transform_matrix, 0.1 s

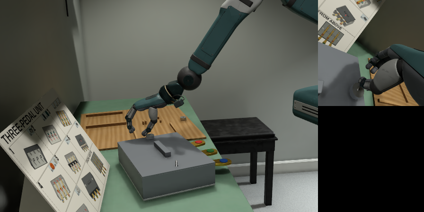R 358 605 878, 12 24 -96, 45 85 27, 26, tips 23 31 122, 24 72 125, 6 72 125. Base. Camera -713 863 1261, 92 -28 -27, -30 -95 -4
matrix: -0.886 0.448 0.122 0.358 0.465 0.853 0.237 0.605 0.002 0.266 -0.964 0.878; gripper: 0.026; thumb: 0.023 0.031 0.122; index: 0.024 0.072 0.125; middle: 0.006 0.072 0.125
base: 0.000 0.000 0.000

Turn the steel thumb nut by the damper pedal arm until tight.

matrix: -0.883 0.454 0.122 0.352 0.470 0.853 0.227 0.582 -0.001 0.258 -0.966 0.875; gripper: 0.043; thumb: 0.013 0.013 0.125; index: 0.024 0.071 0.125; middle: 0.007 0.072 0.125
